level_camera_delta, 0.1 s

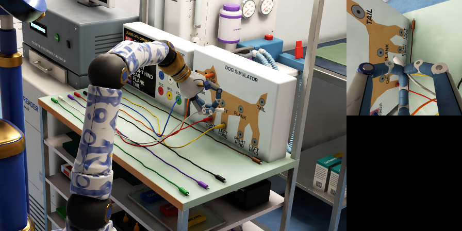R 160 693 1640, 66 74 12, -74 67 -7, 3, tips 0 -10 132, 9 4 134, -9 4 134. Base. Camera 842, 2 40 92, 100 -5 0

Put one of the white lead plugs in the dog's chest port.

R486504530500483496497t500500500i497500499m503500499 B500500500
